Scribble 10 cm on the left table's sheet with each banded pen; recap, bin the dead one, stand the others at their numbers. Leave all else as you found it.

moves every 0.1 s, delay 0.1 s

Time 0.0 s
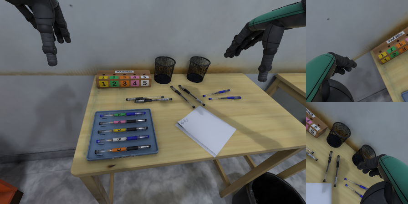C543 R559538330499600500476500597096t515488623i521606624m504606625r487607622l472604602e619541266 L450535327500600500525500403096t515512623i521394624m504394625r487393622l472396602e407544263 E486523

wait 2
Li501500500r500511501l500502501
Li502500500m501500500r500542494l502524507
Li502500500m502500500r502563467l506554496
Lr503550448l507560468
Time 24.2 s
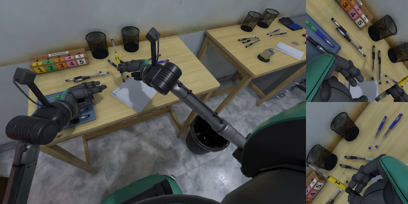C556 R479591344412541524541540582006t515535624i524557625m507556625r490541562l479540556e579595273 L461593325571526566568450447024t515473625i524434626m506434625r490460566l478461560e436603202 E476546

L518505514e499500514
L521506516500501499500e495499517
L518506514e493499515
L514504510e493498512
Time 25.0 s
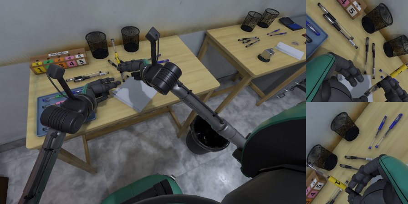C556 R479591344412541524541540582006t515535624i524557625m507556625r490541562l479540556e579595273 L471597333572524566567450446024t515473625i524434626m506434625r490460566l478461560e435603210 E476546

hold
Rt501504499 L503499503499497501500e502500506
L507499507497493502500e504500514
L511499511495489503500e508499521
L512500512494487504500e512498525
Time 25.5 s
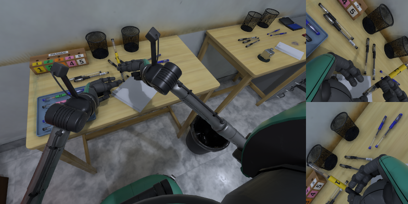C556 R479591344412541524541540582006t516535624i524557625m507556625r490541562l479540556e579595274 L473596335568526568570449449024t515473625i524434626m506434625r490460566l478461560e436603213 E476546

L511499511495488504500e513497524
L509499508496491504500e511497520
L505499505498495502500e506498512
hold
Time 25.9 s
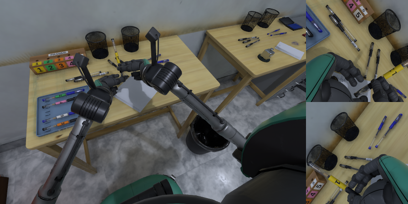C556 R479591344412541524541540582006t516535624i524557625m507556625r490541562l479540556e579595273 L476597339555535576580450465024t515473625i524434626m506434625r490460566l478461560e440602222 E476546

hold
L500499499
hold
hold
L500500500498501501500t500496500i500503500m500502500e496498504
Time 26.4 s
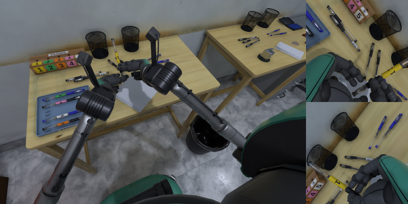C556 R479591344412541524541540582006t516535624i524557625m507556625r490541562l479540556e579595273 L477597340554535577580451467024t515473625i524434626m506434625r490460566l478461560e441602223 E476546

L500500500497501501500t500494500i500506500m500504500e493497508
L501499500498501501500m500504500e494497506
L500500500t500495500i500506500m500504500
Lt500495500i500506500m500504500
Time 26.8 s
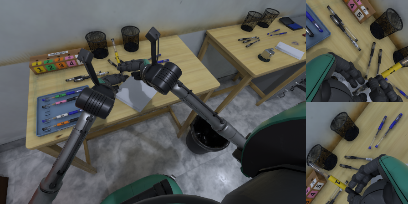C556 R479591344412541524541540582006t516535624i524557625m507556625r490541562l479540556e579595273 L477597340554538575581451467014t515467625i524439626m506437625r490460566l478461560e439601225 E476546

Lt500495500i500506500m500504500
Lt500500499i500501499m500504500
Rt499503499 Lm500504500
Lm500505500
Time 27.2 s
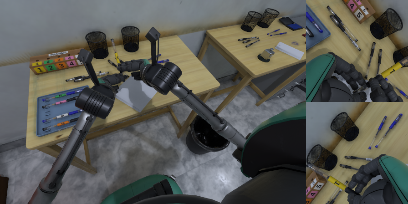C556 R479591344412541524541540582006t516536624i524557625m507556625r490541562l479540556e579595273 L477597340554538575581451467008t515466625i524442626m506442625r490460566l478461560e439601225 E476546

Lt500499500i500501500m501500500
Ri500499500 Lt500492498i499505499m500501499r500500499l500500499
Lt501484495i498508497m500504497r500500497l501500497
Lt501481493i498510496m499507496
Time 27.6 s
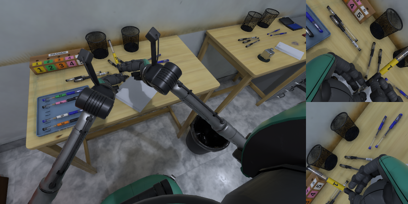C556 R479591344412541524541540582002t515538623i524555625m507554624r490541562l479540556e579595273 L477597340554538575581451467007t515465624i524442626m506444625r490460566l478461559e439601225 E476546

Lt501483494r500500497l501499497
Rt500501500 Lr500500497l501500497
Lm500507497r500500497l500500498
Lr500500497l500500498
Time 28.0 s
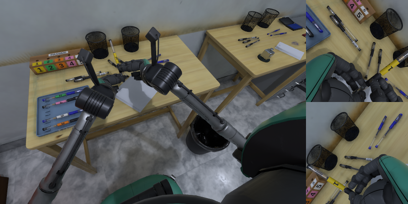C556 R479591344412541524541540582001t515539623i524555625m507554624r490541562l479540556e579595273 L477597340554538575581451467005t515463624i524443625m506444625r490460562l479460555e438601225 E476546

hold
Ri500499500 Lr500499497l500499498
hold
R499499500499499499500i500500499
R497498502497499498500t500499500i500501500m500501500 Lr500499499l500499498
R494496505493498494500t500498500i500503500m500502500
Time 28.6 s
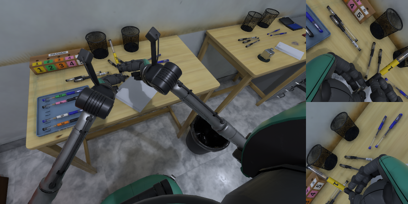C556 R479591344412542524541540582001t515539623i524554625m507554624r490541562l479540556e579595274 L477597340554538575581451467005t515463624i524443625m506444625r490459558l479459553e438601225 E476546

R492495507491497492500t500497500i500503501m500503500
R494496505493497494500t500497500i500503500m500503500 Li498511496r499499499
R497498501497499497500t501494500i500507500m500507500r500500501l500500501
Rt501492500i500507500m500509500r500500502l500500502
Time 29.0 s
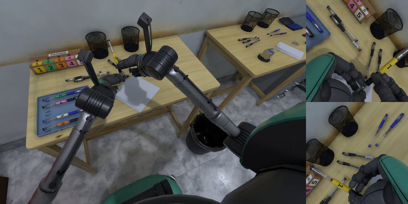C556 R477590346415551516542545579008t514535624i524558625m507558624r490541562l479540556e574594281 L477597340554538575581451467005t516463624i524442625m506444625r490458557l478459551e439601225 E476546

Rt500493501m500506501
Rt500498501r500500502
Rl500499501
R501499500501500501500t500507500i500495500m500495500r500499502l500499502
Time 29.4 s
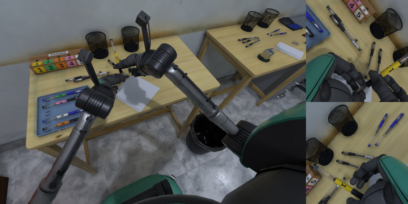C556 R477590346416552516543545579022t515528624i524564625m507566625r491541565l479540558e573594282 L477597340554538575581451467005t515464624i524443625m506444625r490458556l478459551e439601225 E476546

R502498499503500502500
R502498499503500502500t500506500i500495500m500495500
Rt500504500i500495500m500495500
R501499500t500504500i500495500m500495500
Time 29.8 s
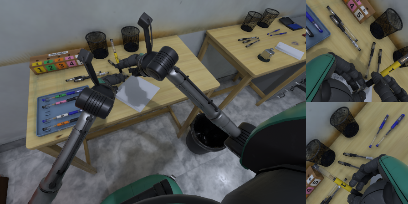C556 R477589346415549518542543580010t515535625i524559625m507560625r491540566l478539560e574594281 L477597340554538575581451467005t515464624i524443625m506444625r490458556l478459551e438601225 E476546

Rt500500499i500494500m500494500
Rt500505498i500498499m500498499
Rt501513496i499496498m499496497r499501498l501500498 Lt503484494i498509497m499508496r500499499
Rt502521493i498494497m499494496r500500497
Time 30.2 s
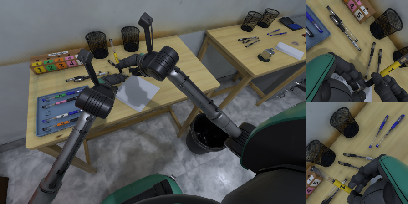C556 R477589346415549518542543580007t515534624i524556626m507557626r490540566l478539560e575594280 L477597340554538575581451467005t515464624i524444625m506444625r490458556l478459551e438601225 E476546

Ri498492497m499492496r500500497l501500497
Ri498491496m499491496r500500497
Ri498490496r500500497l501500497
Rr500500497
Rr500500497l500500498
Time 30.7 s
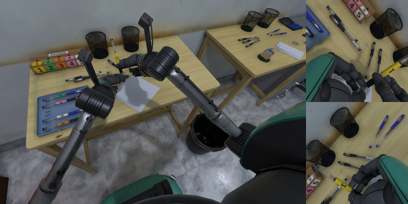C556 R477589346415549518542543580005t515537624i524557625m506557625r490540562l479539556e575594281 L477597340554538575581451467005t515464624i524444625m506444625r490457556l478458551e439601225 E476546

Rr500500497l500500498
R500499500
R499498501r500501498l500501498 L501501499e495499502
R499497502 L501502498e491498502
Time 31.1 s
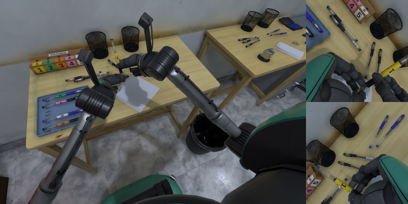C556 R477589346415549518542543580005t515537624i523556625m506557625r491540558l479539553e575594281 L477597340554538575581451467005t515464624i524444625m506444625r490457556l478458551e438601225 E476546

R499496502 L501503498e490497502
R499494504r499501499l500501499 L502505497e493498500
R498491505501501501500 L502507495499500500500e496500497
R497490506 L503507494t500484494
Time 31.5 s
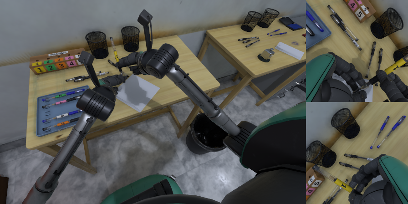C556 R477588347415549518542543580005t514537624i523556625m506557625r490541557l479541552e574593282 L477598339554538575581451467005t517464624i524444625m506444625r490457556l478458551e435600226 E476546

R496489507500500500500r500502499l500501499 L503506495
R497491506 L502505496
R499495503
hold
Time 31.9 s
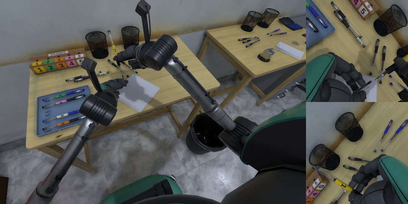C556 R476584349415549518542543580005t514537624i523556625m506557625r490543556l478542551e571593285 L478601337554538575581451467005t516464624i524443625m506444625r490457556l478458551e435600223 E476546

hold
hold
R504501497505498503500 L496499490500499501500
R507501494510496505500 L493498477501497502500t499484494
R511502491513495507500e532499477 L489498463501496503500
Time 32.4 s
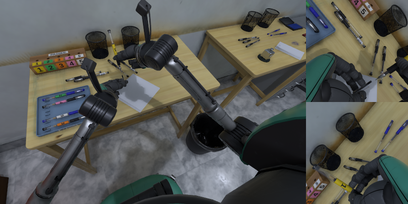C556 R476584349414548518541542581005t514537624i523556625m506557625r490543556l478542551e572593283 L478600336553539575581451468005t516464624i524443625m506444625r490457556l478458551e435601222 E476546

R512502490515494508500 L486497455502495503500
R513507489516494508500 L484498451502495504500e483499457
R512512489516494508500 L485498452501495504500e483496458
R513519488516494508500 L488498461501496503500e487495465
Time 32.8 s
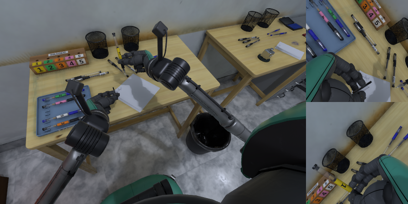C556 R480585346408534519530528591005t514537624i523556625m506557625r490543556l478542551e585592273 L472600319546539579585456472005t515464624i523444625m506444625r490457556l478458551e430602207 E476546

R514525488516493509500 L492499472501497502500e491496474
R514530488516493508500 L496500485
R513532489514494508500
R509530492509497505500
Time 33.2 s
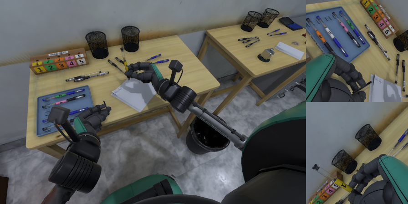C556 R486594341403519516518509598005t514537624i523556625m506557625r490543556l478542551e594591257 L468599306542540582588459475005t515464624i523444625m506444625r490457556l478458551e425600196 E476546

R504525496504499503500 L500500500
R501514499
hold
R500500500500500500500
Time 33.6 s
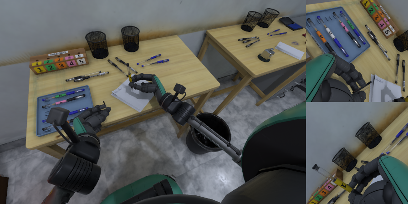C556 R488604338402513514514502599005t514537624i523556625m506557625r490543556l478542551e591593249 L468599306542540582588459475005t515464624i523444625m506444625r490457556l478458551e426600196 E476546

hold
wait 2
R500504500
R500508500
R500507500
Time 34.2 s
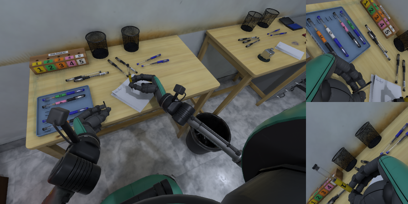C556 R488604338402513514514502599005t514537624i523556625m506557625r490543556l478542551e591594249 L468599306542540582588459475005t515464624i523444625m506444625r490457556l478458551e426600196 E476546

hold
hold
hold
R498501503
R494504507501500499500
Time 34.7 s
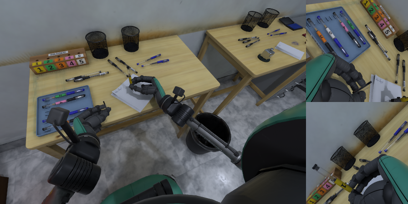C556 R488606338402513514514502599005t514537624i523556625m506557625r490543556l478542551e591594248 L468599306542540582588459475005t515464624i523444625m506444625r490457556l478458551e426600196 E476546

R494506513
R498504517
R504501517
R511500514
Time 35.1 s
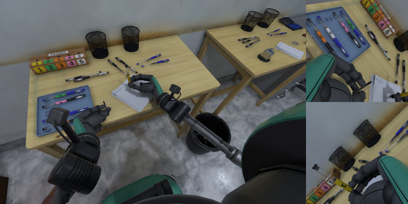C556 R486608343402513514514501599005t514537624i523556625m506557625r490543556l478542551e588595253 L468599306542540582588459475005t515464624i523444625m506444625r490457556l478458551e426600196 E476546

R515500508
R517500501
R515500493
R512500487
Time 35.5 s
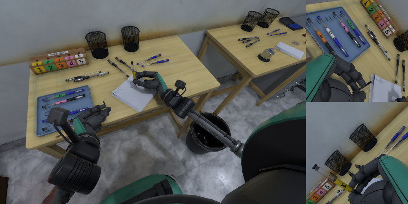C556 R491608347402514514514501599005t514537624i523556625m506557625r490543556l478542551e592593255 L468599306542540582588459475005t515464624i523444625m506444625r490457556l478458551e426600196 E476546

R505500484
R497500484
R491501487
R486501492
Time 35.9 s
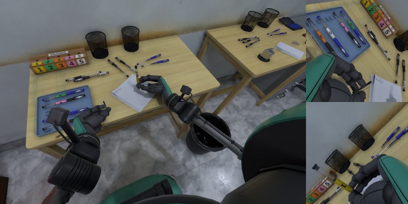C556 R494608341402514514514501599005t514537624i523556625m506557625r490543556l478542551e594592249 L468599306542540582588459475005t515464624i523444625m506444625r490457556l478458551e425600196 E476546

R485501498
R486500505
R490500510
R495500514
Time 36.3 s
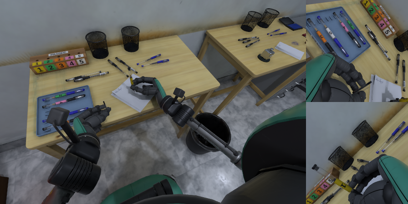C556 R488608340402513514514501599005t515537624i523556625m506557625r490543556l478542551e590594249 L468599306542540582588459475005t515464624i523444625m506444625r490457556l478458551e426600196 E476546

R501500514 Lt500485495
R507500512
R512500508
R514500503
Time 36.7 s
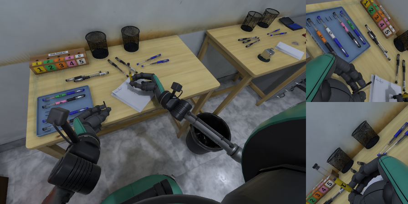C556 R488608345402513514514501599005t515537624i523556625m506557625r490543556l478542551e590594254 L468599306542540582588459475005t515464624i523444625m506444625r490457556l478458551e426600196 E476546

R513500496
R510500491
R505500488
R499500487
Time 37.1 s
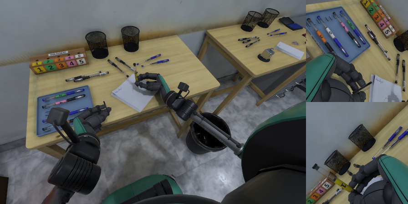C556 R493609344402514514514501599005t515537624i523556625m506557625r490543556l478542551e593592253 L468599306542540582588459475005t515464624i523444625m506444625r490457556l478458551e425600196 E476546

R494498489
R490495492
R489492496
R491490500
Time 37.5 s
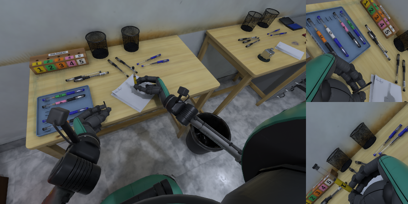C556 R491608340402514514514501599005t515537624i523556625m506557625r490543556l478542551e592593249 L468599306542540582588459475005t515464624i523444625m506444625r490457556l478458551e426600196 E476546

R494491501
hold
hold
hold
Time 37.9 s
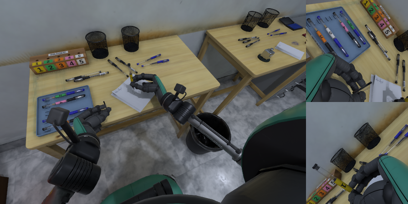C556 R489605340402513514514501599005t515537624i523556625m506557625r490543556l478542551e591593250 L468599306542540582588459475005t515464624i523444625m506444625r490457556l478458551e426600196 E476546

R496489503495502498500 L503500510
R492478506489504495500 L507500523499502499500
R489469508485506493500 L511500537499504497500
R488467508483507492500 L514501545499505496500e512503541
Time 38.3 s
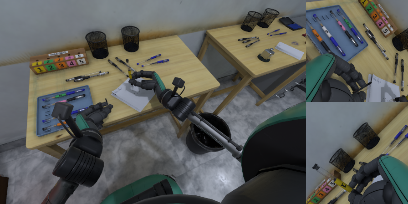C556 R487600341403518516517507598005t515537624i523556625m506557625r490543556l478542551e592593253 L469599311543540581587458475005t515464624i523444625m506444625r490457556l478458551e428601200 E476546

R487468508483507491500 L515501549499505496500e512500545
R486472509483506491500 L514500548498505496500e512497543
R485479510483506491500 L511500540498505497500e510496535
R485485510483506491500 L509500528e507496524
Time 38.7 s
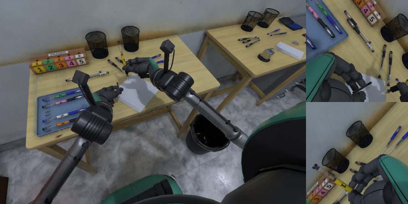C556 R482589345408533519529527592005t515537624i523556625m506557625r490543556l478542551e586594267 L475600330550539577583453470005t515464624i523444625m506444625r490457556l478458551e433601217 E476546

R485491509484506492500 L504500515500502499500
R487493508487505493500
R493497505492503496500 L499500500500500500500
L500500499
